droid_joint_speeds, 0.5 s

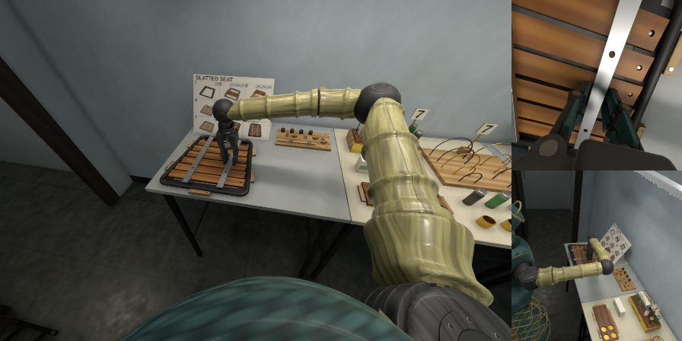R joints 99 37 75 99 96 79 -91, 767 -114 33, 0 0 -100, -48 -88 0, 32. Torso joints 562. Base. Head -18 45. Camera 128 -26 593, 67 -22 -71, -31 -95 0

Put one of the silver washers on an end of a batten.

[0.10, 0.03, 0.04, 0.02, 0.05, 0.10, 0.13, 0.72, -0.001, 0.000, 0.000, 0.000, 0.00, 0.00]
